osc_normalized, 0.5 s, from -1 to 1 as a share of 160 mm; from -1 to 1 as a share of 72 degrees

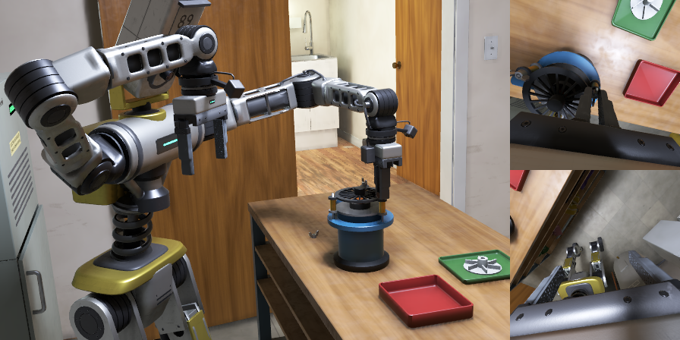R 295 -171 1224, 0 0 -100, 0 -100 0, 110. L 504 256 1051, 0 0 -100, 66 -76 0, 13. Base. Camera 894 -1154 1497, -44 86 -25, 90 44 -6

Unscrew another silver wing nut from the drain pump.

[0.000, 0.000, 0.000, 0.000, 0.000, 0.000, -1.00, 0.002, -0.003, 0.001, 0.001, 0.001, 0.505, 0.49, 0.000, 0.000, 0.000]
